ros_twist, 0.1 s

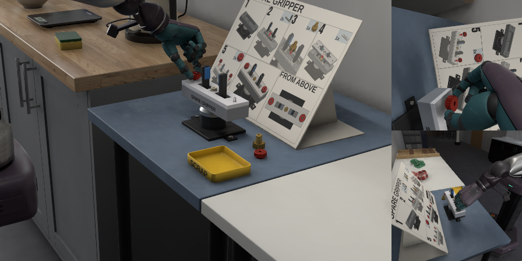R 623 231 113, 27 -48 -84, 87 50 0, 12, tips 15 28 124, 15 67 126, 6 43 74, -10 40 66, -21 39 59. Base. Camera -121 -1021 577, 47 79 -39, 86 -51 1

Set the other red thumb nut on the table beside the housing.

twist: {linear: {x: -0.011, y: -0.002, z: 0.041}, angular: {x: 0.00, y: 0.00, z: 0.00}}
gripper: {position: 0.009}
thumb: {thumb_x: 0.000, thumb_y: 0.000, thumb_z: 0.000}
index: {index_x: 0.010, index_y: -0.044, index_z: -0.009}
middle: {middle_x: 0.000, middle_y: 0.000, middle_z: 0.000}
ring: {ring_x: 0.000, ring_y: 0.000, ring_z: 0.000}
little: {little_x: 0.000, little_y: 0.000, little_z: 0.000}
cmd_vel: {linear: {x: 0.000, y: 0.000}, angular: {z: 0.00}}
